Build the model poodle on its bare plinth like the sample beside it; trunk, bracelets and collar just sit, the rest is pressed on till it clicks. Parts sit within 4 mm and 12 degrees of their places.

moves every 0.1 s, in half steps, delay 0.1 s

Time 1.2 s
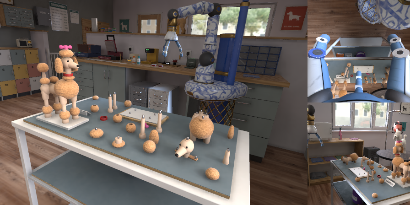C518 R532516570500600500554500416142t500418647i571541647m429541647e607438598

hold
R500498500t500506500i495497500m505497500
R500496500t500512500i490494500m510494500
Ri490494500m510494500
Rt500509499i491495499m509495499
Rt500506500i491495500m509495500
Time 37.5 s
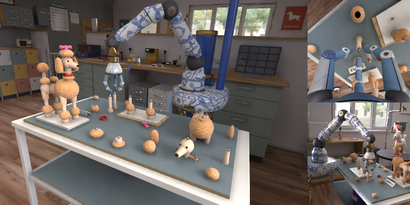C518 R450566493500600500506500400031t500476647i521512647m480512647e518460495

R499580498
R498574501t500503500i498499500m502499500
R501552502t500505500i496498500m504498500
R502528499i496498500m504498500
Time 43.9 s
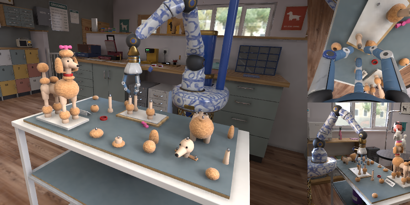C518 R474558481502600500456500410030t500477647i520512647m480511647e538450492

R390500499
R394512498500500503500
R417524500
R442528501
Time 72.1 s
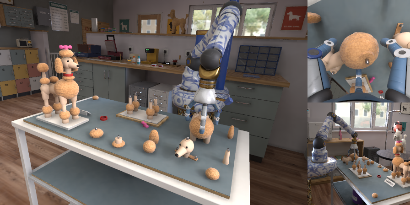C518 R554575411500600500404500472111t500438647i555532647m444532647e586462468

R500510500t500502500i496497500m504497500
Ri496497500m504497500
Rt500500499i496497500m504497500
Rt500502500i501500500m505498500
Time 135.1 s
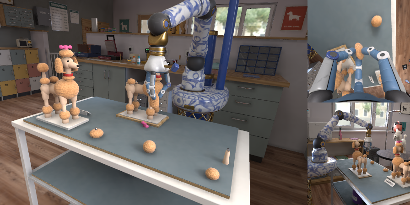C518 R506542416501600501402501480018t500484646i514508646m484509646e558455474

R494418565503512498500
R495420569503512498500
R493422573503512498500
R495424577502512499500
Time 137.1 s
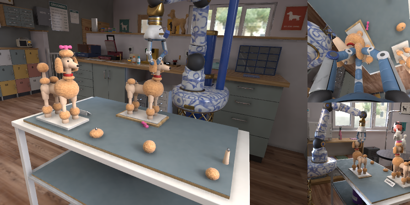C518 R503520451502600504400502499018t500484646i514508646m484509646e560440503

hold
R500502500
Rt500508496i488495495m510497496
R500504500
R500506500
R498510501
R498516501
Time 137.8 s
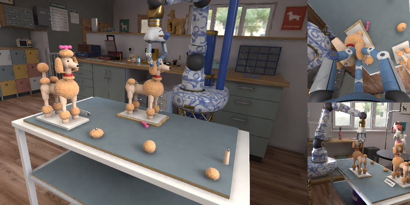C518 R504520451502600504400502498018t500484646i514508646m484509646e560440503

R500518500
R500518500t500507497i488493494m509495495
hold
hold
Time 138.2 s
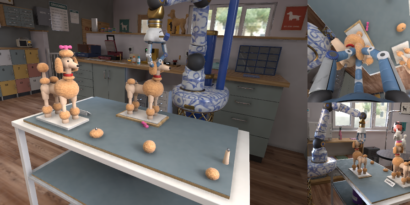C518 R504521451502600504400502498018t500484645i514508646m484509645e560440503

hold
R498506501t500506498i491495497m507496498
R500500500t500502499i497498499m503499499
R500500500t500499500i501500500m500501500
Rt500499500i501501500m499501500
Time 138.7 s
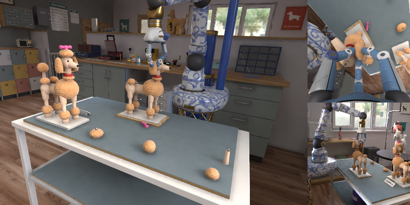C518 R503520451502600504400502498020t500482646i515508646m483509645e560440503

Rt500498500i501501500m498501500
Rt500498500i502501500m498501500
Rt500493500i506504500m494503500
Rt500491500i507505500m492505501
Ri506504500m492506501
Rt500497500m496503501
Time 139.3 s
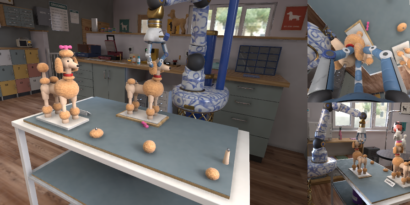C518 R503521451502600504400502499035t500474646i521512646m477512646e560440503

R500488500t500500501m501500501
R500470500
R507456485498500501500t500493500i507504500m496503500e509500499
R520452459t500493500m495503500e511504485
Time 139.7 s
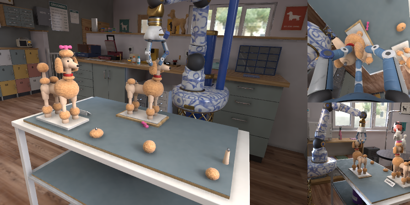C518 R504517450502600504400502499039t500473647i523513646m476514647e561440504

R534470433498500501500
R540500418
R546524412496500501500t500499500
R546536409
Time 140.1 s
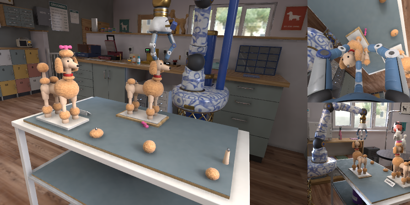C518 R511513436501600503400501499052t500466646i530517646m471517647e563443495

R545542410496500501500
R543546411496500501500
R544548413494500502500
R544550416
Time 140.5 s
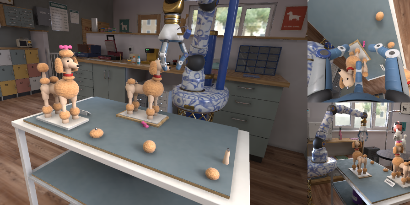C518 R520522417500600501400500498053t500466646i530517646m471517647e566449482

R544550416496500501500
R543554414494500499500
R541556415493500500500
R540558418
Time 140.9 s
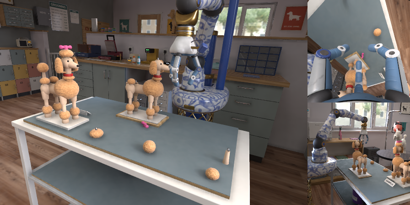C518 R530533399500600498400500499053t500466646i530517646m471517647e568458470

R540558421494500502500
R539560419494500502500
R540564421494500502500
R537566423
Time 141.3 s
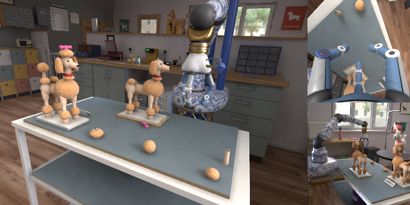C518 R538546382499600495400499499053t500466646i530517646m471517647e570470458

R536570426496500501500
R533572428493500500500
R532578431493500500500
R530582438494500502500
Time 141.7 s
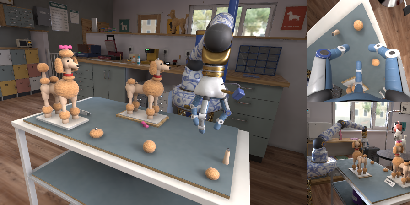C518 R546561367498600493400498499053t500466646i530517646m471517647e569487448

R522580451
R513568469496500501500
R504546485
R501522494
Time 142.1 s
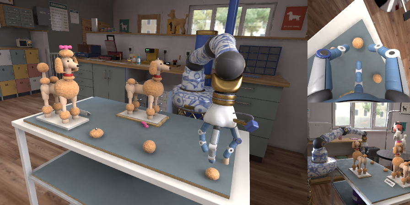C518 R551576358497600491400497499053t500466646i530517646m471517647e568501443

R499506498497500500500
hold
hold
hold
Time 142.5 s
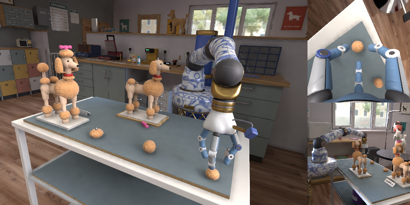C518 R551578358498599490400498499053t500466646i530517646m471517647e568500443

R500514500
R500530497
R500540497
R500540500t500502500i498499500m503499500
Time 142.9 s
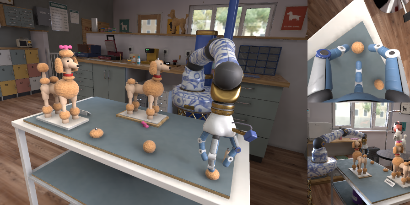C518 R551582357498599490400498499053t500466646i530517646m471517647e568504442

R500532500t500505500i496498500m504497500
R500520500m504497500
R500510500t500505500i496498500m504497500
Rt500505500i496498500m505498500
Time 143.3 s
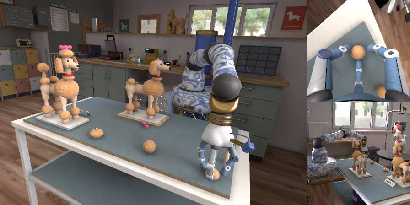C518 R551588357498599490400498499044t500470646i527516646m474515647e568506441

Rt500505500i496498500m505498500
Rt500505500i496498500m505498500
Rt500505500i496498500m505497500
Rt500501500i499499500m502498499
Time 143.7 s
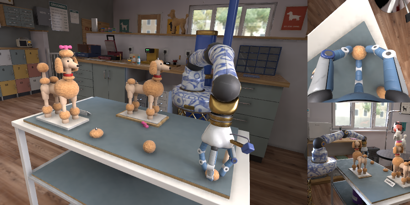C518 R551588357498599490400498499036t500475647i523514647m478513647e568506442

R500496500t500504498i495497498m506496497
R497480500t500507497i491494496m510494495
R491458501500502500500t500509496i489494495m511493495
R471434511500508500500e496464505
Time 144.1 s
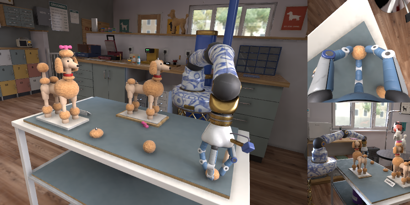C518 R550585357498599490400498499033t500476646i523513646m480512646e567504442

R450422520500512500500
R438420536500514500500
R433428554503516500500
R435436567503516500500
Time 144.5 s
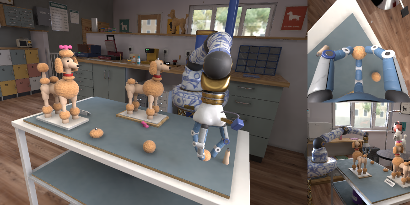C518 R540570363497599490400498508032t500477646i522513646m481511646e566490446

R437442573502516499500
R437446578502516499500
R437450581503516500500
R438454582501516502500i490494496m508496497
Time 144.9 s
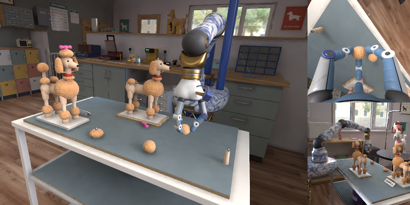C518 R526558378496599490402498519031t500477646i522513646m481511646e565473456

R439456587501516502500
R440456588503516500500e496450544
R440458588503516500500
R443462589503516500500
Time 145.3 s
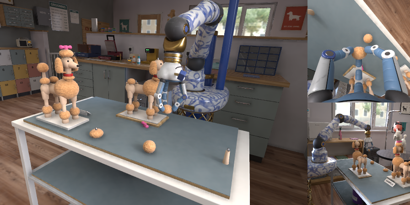C518 R513548396495599491405498531030t500477646i521512646m481511646e563461466

R442464592503516500500
R442466592501516502500
R445468592501516502500
R447468595503516500500
